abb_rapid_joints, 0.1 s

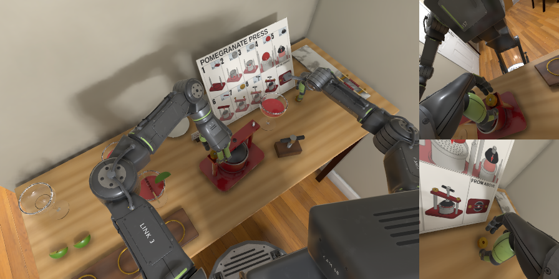R joints 64 41 -66 61 40 -62 57, 658 -391 52, 1 1 -100, 85 -52 0, 46, tips 15 16 124, 23 77 125, 6 78 126, -10 40 66, -21 39 59. L joints 96 23 -98 74 133 -94 -102, 443 71 192, 0 0 -100, 89 46 0, 39, tips 15 -20 124, 24 -74 125, 6 -74 126, -10 -40 66, -21 -39 59. Torso joints 457. Base. Camera 96 190 915, 48 -15 -87, -33 -94 -2
T_ROB_R: MoveAbsJ [64.5,40.9,-65.9,60.8,40.0,-62.4,56.5], vmax, fine, tool0;
T_ROB_R: g_MoveTo 46.1;
T_ROB_R: Set_thumb [14.7,16.2,124.2];
T_ROB_R: Set_index [23.3,77.0,125.5];
T_ROB_R: Set_middle [6.4,77.6,125.6];
T_ROB_R: Set_ring [-9.9,40.0,66.2];
T_ROB_R: Set_little [-21.3,39.1,59.2];
T_ROB_L: MoveAbsJ [96.1,22.6,-97.5,74.3,132.8,-94.0,-101.7], vmax, fine, tool0;
T_ROB_L: g_MoveTo 39.5;
T_ROB_L: Set_thumb [14.7,-19.6,124.1];
T_ROB_L: Set_index [23.7,-74.0,125.1];
T_ROB_L: Set_middle [6.3,-74.2,125.6];
T_ROB_L: Set_ring [-9.8,-40.1,65.5];
T_ROB_L: Set_little [-21.5,-39.0,59.2];
Set_torso [457.1];
Set_base [0.0,0.0,0.0];

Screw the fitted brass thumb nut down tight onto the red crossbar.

T_ROB_R: MoveAbsJ [64.5,41.0,-65.9,60.8,40.1,-62.4,56.5], vmax, fine, tool0;
T_ROB_R: g_MoveTo 45.9;
T_ROB_R: Set_thumb [14.7,16.3,124.2];
T_ROB_R: Set_index [23.1,77.4,125.4];
T_ROB_R: Set_middle [6.8,78.4,125.6];
T_ROB_R: Set_ring [-10.0,39.9,66.2];
T_ROB_R: Set_little [-21.2,38.8,58.4];
T_ROB_L: MoveAbsJ [98.0,31.9,-99.3,85.2,133.6,-75.7,-79.0], vmax, fine, tool0;
T_ROB_L: g_MoveTo 39.7;
T_ROB_L: Set_thumb [14.7,-19.5,124.1];
T_ROB_L: Set_index [23.6,-73.9,125.2];
T_ROB_L: Set_middle [6.3,-74.0,125.5];
T_ROB_L: Set_ring [-9.9,-40.2,65.6];
T_ROB_L: Set_little [-21.2,-39.2,59.5];
